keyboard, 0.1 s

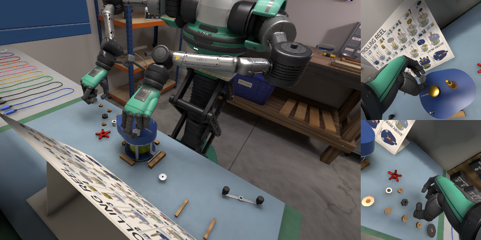R -285 431 634, -1 100 -1, -57 -1 -82, 19, tips 17 24 106, 17 71 107, 7 43 74, -10 40 66, -21 39 59. L -88 370 418, -1 100 -2, 45 2 89, 22, tips 14 -28 124, 24 -66 125, 5 -65 125, -10 -41 56, -22 -41 52. Base. Camera 525, 8 60 79, 99 -12 0

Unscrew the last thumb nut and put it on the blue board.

R> x1 L> e10 ring 0 0 1
